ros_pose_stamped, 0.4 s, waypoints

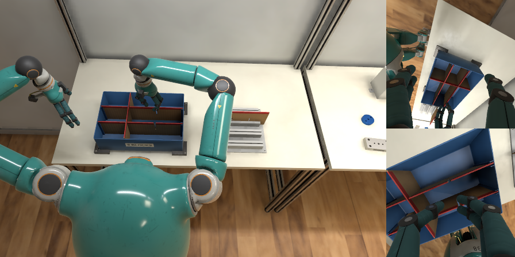R 444 -22 172, -2 -8 -100, -32 -94 8, 23, tips 0 -21 145, 12 19 146, -12 20 147. L 360 260 261, 7 -20 -98, 94 34 0, 126, tips 0 75 145, 12 -74 147, -12 -74 147. Base. Camera -249 -166 1150, 51 -3 -86, 1 -100 4
right_pose: {position: {x: 0.4440, y: -0.0221, z: 0.1718}, orientation: {x: 0.986, y: -0.165, z: -0.001, w: 0.040}}
right_gripper: {position: 0.0234}
right_thumb: {thumb_x: 0.0000, thumb_y: -0.0209, thumb_z: 0.1452}
right_index: {index_x: 0.0115, index_y: 0.0195, index_z: 0.1463}
right_middle: {middle_x: -0.0115, middle_y: 0.0198, middle_z: 0.1466}
left_pose: {position: {x: 0.3596, y: 0.2595, z: 0.2605}, orientation: {x: 0.570, y: 0.815, z: -0.061, w: 0.087}}
left_gripper: {position: 0.1261}
left_thumb: {thumb_x: 0.0000, thumb_y: 0.0751, thumb_z: 0.1454}
left_index: {index_x: 0.0115, index_y: -0.0740, index_z: 0.1465}
left_middle: {middle_x: -0.0115, middle_y: -0.0741, middle_z: 0.1465}
base: {forward: 0.0000, left: 0.0000, turn_left: 0.000}

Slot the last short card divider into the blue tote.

right_pose: {position: {x: 0.4531, y: -0.1697, z: 0.1693}, orientation: {x: 0.924, y: -0.380, z: -0.014, w: 0.038}}
right_gripper: {position: 0.0235}
right_thumb: {thumb_x: 0.0000, thumb_y: -0.0214, thumb_z: 0.1451}
right_index: {index_x: 0.0115, index_y: 0.0195, index_z: 0.1462}
right_middle: {middle_x: -0.0115, middle_y: 0.0200, middle_z: 0.1465}
left_pose: {position: {x: 0.3598, y: 0.2593, z: 0.2602}, orientation: {x: 0.570, y: 0.815, z: -0.061, w: 0.087}}
base: {forward: -0.0002, left: -0.0001, turn_left: 0.000}
